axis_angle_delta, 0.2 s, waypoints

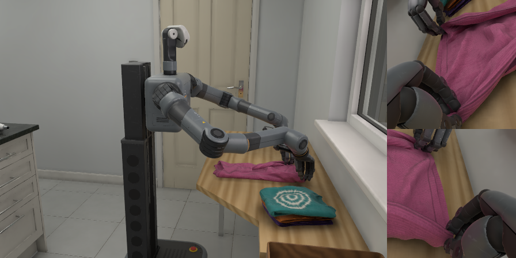R 658 -133 39, 6 -2 -100, 54 84 1, 0, tips 17 47 119, 25 59 124, 6 57 124, -13 54 121. L 623 120 15, 3 -8 -100, -37 93 -9, 6, tips 17 -39 121, 25 -60 124, 6 -63 124, -14 -60 121. Base. Camera 377 -1522 614, -14 96 -26, 99 14 0

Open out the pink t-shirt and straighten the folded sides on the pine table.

right position: 0.1 0.0 0.0; rotation: -0.43 0.90 -0.04 0.1; thumb: 0.5 2.6 -1.5; index: -0.2 -2.2 -1.0; middle: 0.0 -1.1 -0.5; ring: 0.0 0.0 0.0
left position: -0.1 0.1 -0.5; rotation: 0.58 0.82 0.02 0.4; gripper: 2.0; thumb: -0.1 1.2 0.2; index: 0.0 -0.5 0.1; middle: 0.0 -0.3 0.1; ring: -0.1 -0.5 0.0
